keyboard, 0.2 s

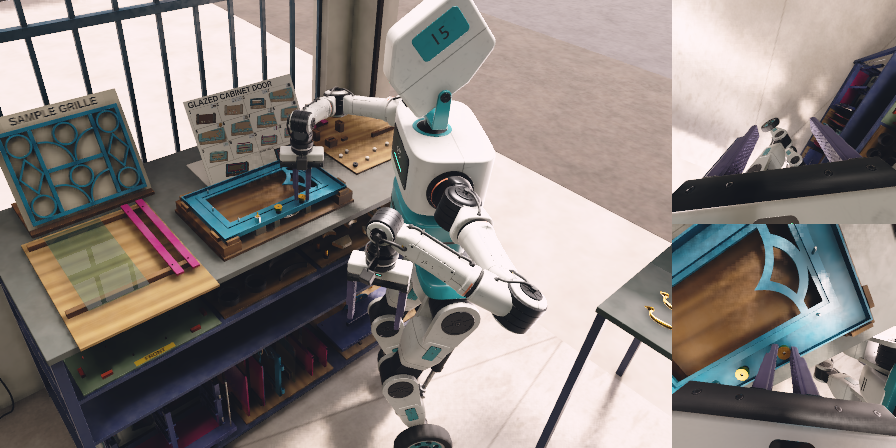R -63 1045 1483, 1 100 0, 100 -1 4, 22. L 126 954 890, 0 100 0, -96 0 26, 95. Base. Camera 1123, 3 61 79, 100 -4 0

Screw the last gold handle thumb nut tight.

R> e2 z10
